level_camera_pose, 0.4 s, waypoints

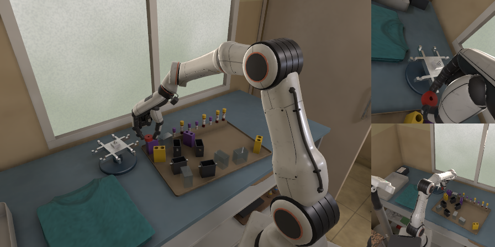R -148 560 819, 2 100 -1, -100 2 0, 16, tips 21 41 176, 21 92 178, 9 64 89, -14 60 79, -31 60 72. Base. Camera 709, 1 52 85, 100 -1 0
R463640455502600499400502500016t500500500i500500500m500500500r500500500l500500500 B500500500

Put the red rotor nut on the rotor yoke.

R439637455501600500400501501001t501513497i502487497l501500500
